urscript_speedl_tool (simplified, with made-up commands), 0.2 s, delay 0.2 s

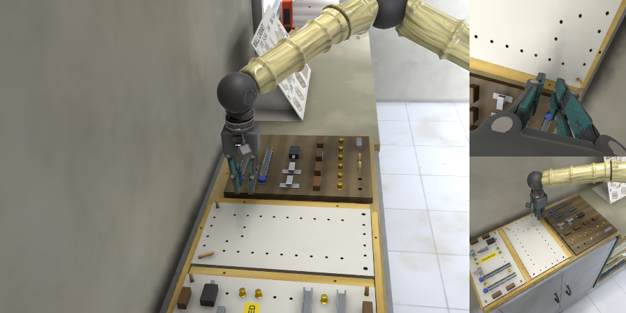R -34 681 1002, 0 100 0, -98 0 18, 21. Base. Camera 777, -4 52 85, 100 9 0

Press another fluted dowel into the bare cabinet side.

speedl(in_tool([-0.119, -0.219, 0.004, 0.00, 0.00, 0.00]), a=5)
rq_move(207)
set_base([0.000, 0.000, 0.00])
